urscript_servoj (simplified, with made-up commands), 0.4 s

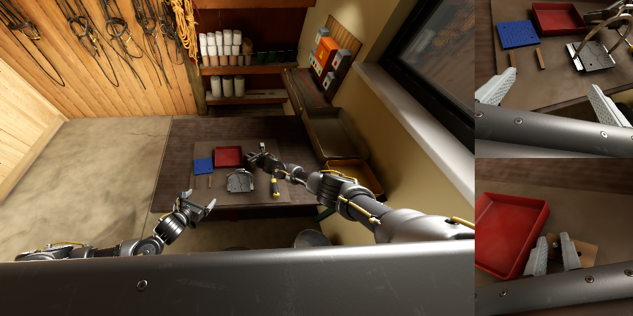R joints 39 14 -77 48 2 -8 -123, 675 -96 36, 71 41 -57, 49 -87 -1, 21. L joints 14 40 -85 114 42 -39 -152, 403 143 115, 74 -34 -57, -42 -91 0, 110. Torso joints 933. Base. Head -2 55. Camera 122 -3 817, 57 -2 -82, -4 -100 0
right: servoj([0.6893, 0.2409, -1.3356, 0.8306, 0.0383, -0.1406, -2.1546])
right: rq_move(207)
left: servoj([0.2418, 0.6994, -1.4767, 1.9930, 0.7278, -0.6866, -2.6531])
left: rq_move(0)
set_torso([0.933])
set_base([0.000, 0.000, 0.0000])
set_head([-0.0431, 0.9680])

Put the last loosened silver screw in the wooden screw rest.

right: servoj([0.6823, 0.2742, -1.3350, 0.8915, 0.0370, -0.1616, -2.1531])
left: servoj([0.2416, 0.6990, -1.4767, 1.9930, 0.7285, -0.6868, -2.6541])
set_base([0.000, 0.000, -0.0002])
